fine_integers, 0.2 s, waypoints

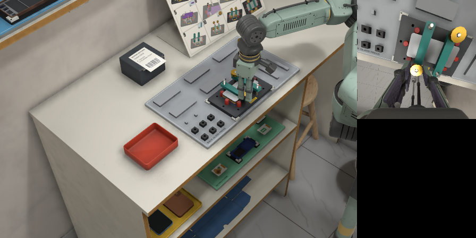R 572 20 930, -1 0 -100, 28 -96 0, 27. Base. Camera -126 984 2080, 50 -46 -73, -72 -69 -5
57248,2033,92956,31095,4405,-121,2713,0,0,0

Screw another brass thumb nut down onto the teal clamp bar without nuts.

57389,2084,92956,31100,-4045,44,2152,7,-2,-2
